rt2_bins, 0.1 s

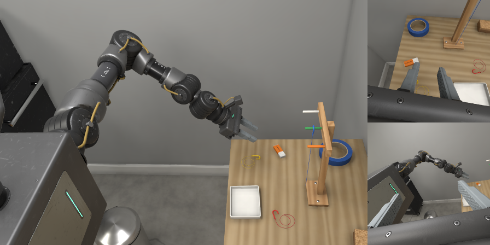R 429 -80 562, -35 93 -12, 93 33 -16, 110. L 493 575 182, 74 2 -67, -10 -98 -14, 36. Camera 524 -303 1082, -21 71 -68, 98 14 -16

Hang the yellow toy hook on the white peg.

0 128 128 128 128 128 128 0 121 136 112 123 128 131 172
